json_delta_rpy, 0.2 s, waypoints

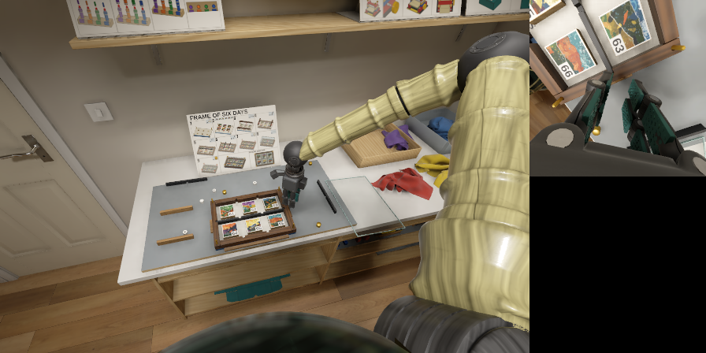R 631 -371 942, 0 0 -100, 61 -79 0, 26. Base. Head -24 44. Camera 125 -34 1651, 66 -29 -70, -41 -91 0

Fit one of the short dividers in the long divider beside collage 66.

{"arm": {"position": {"x": -7.3, "y": -42.2, "z": -0.5}, "rotation": {"roll": 0.0, "pitch": 0.0, "yaw": -13.5}}, "head": {"pan": 0.1, "tilt": 0.0}}
